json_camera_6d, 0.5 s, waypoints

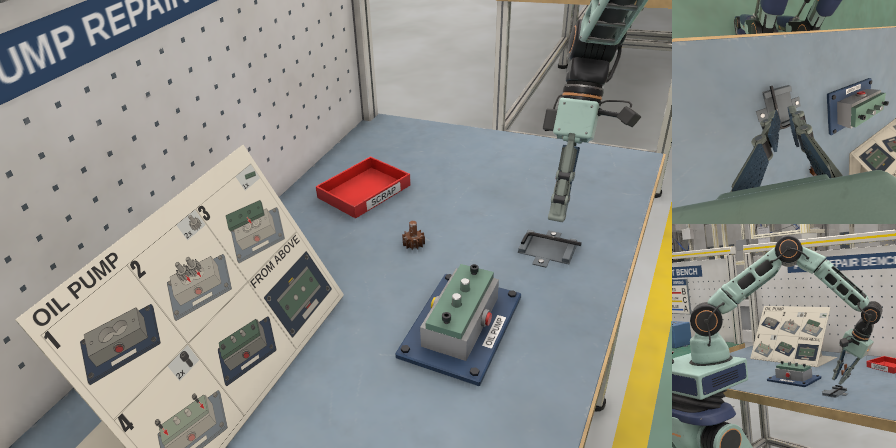R 383 -27 1072, -14 98 17, -41 9 -91, 18. Base. Camera 702, -11 -81 -57
{"arm": {"position": [0.383, -0.027, 1.072], "rotation": [0.899, 0.199, -0.390, -0.413, 0.093, -0.906], "gripper": 0.018}, "base": [0.000, 0.000, 0.000]}

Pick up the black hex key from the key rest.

{"arm": {"position": [0.389, -0.010, 1.088], "rotation": [0.868, 0.204, -0.453, -0.475, 0.075, -0.877], "gripper": 0.018}, "base": [0.000, 0.000, 0.000]}
